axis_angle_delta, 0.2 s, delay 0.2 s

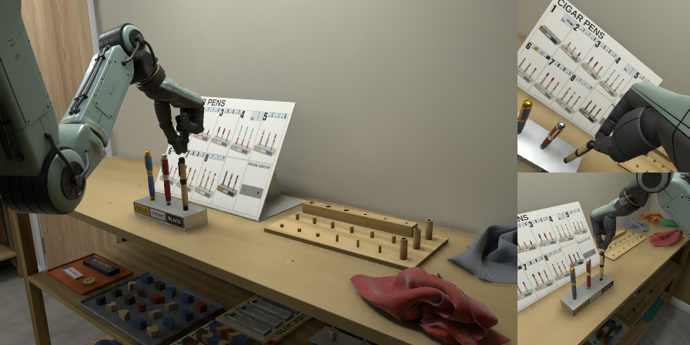R 445 370 193, 4 2 -100, 94 35 5, 0, tips 19 49 148, 22 63 150, 8 53 79, -13 51 70. Camera 134 -702 414, 41 88 -26, 90 -43 -4

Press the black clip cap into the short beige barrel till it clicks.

position: 0.2 -0.3 0.6; gripper: 0.0; thumb: 0.1 0.3 -0.1; index: 0.0 -0.4 -0.1; middle: 0.0 0.0 0.2; ring: 0.0 -0.1 0.2
